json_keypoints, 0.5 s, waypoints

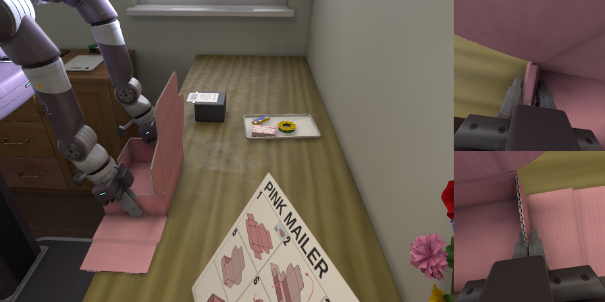R 480 -164 800, 42 1 -91, 2 -100 0, 6. L 518 70 814, 43 -2 -90, -1 -100 2, 28. Base. Camera 747 -733 1383, -5 82 -57, 100 6 -1
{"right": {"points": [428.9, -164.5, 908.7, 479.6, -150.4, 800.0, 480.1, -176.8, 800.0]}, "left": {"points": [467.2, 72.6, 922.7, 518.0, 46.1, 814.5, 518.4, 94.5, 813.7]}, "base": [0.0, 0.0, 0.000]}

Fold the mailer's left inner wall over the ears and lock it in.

{"right": {"points": [429.5, -165.1, 902.1, 479.6, -154.0, 793.1, 480.0, -174.1, 793.1]}, "left": {"points": [466.6, 65.8, 920.9, 518.2, 47.4, 811.4, 518.5, 95.7, 814.1]}, "base": [0.0, 0.1, 0.000]}
